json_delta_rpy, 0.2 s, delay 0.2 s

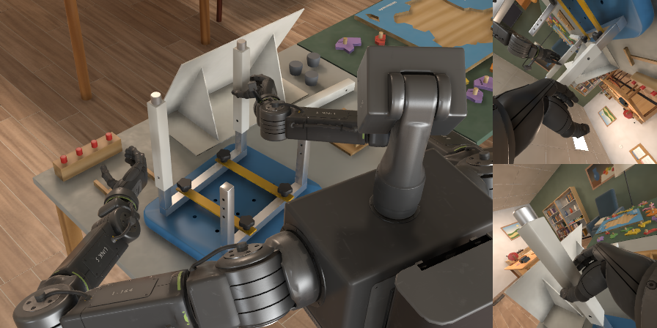R 750 -131 244, 88 34 -32, 38 -92 5, 44, tips 12 11 105, 17 67 106, 3 67 105, -11 67 103, -23 76 91. L 626 230 239, 99 15 3, -15 99 5, 43, tips 12 -11 105, 17 -67 105, 3 -67 105, -10 -67 102, -24 -69 92. Base. Camera -461 513 1203, 66 -36 -66, -47 -88 1

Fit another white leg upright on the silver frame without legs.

{"right": {"position": {"x": -5.3, "y": -2.0, "z": 1.6}, "grip": 0.63, "thumb": {"thumb_x": 0.1, "thumb_y": -5.6, "thumb_z": 0.0}, "index": {"index_x": 0.0, "index_y": 5.4, "index_z": 0.0}, "middle": {"middle_x": 0.0, "middle_y": 5.4, "middle_z": 0.0}, "ring": {"ring_x": 0.1, "ring_y": 5.3, "ring_z": 0.0}, "little": {"little_x": 1.0, "little_y": 2.5, "little_z": 0.0}}}
